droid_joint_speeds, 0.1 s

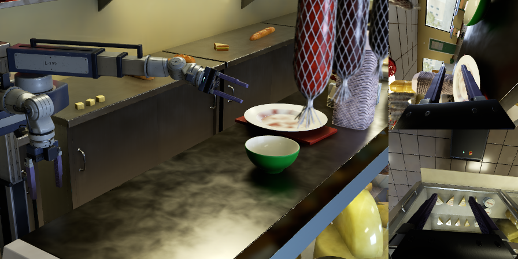R joints 0 18 21 0 -90 0, 489 -169 1191, 0 0 -100, 0 100 0, 80. L joints 22 65 65 55 -20 54, 772 395 1382, 98 10 -20, -15 -36 -92, 40. Torso joints 940. Camera 1656 -1100 1916, -54 76 -36, 81 58 1

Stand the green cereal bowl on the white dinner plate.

[0.00, 0.000, 0.000, 0.00, 0.00, 0.00, 0.00, -0.40, 0.045, 0.046, -0.67, 0.15, 1.47, 0.50, 0.000]
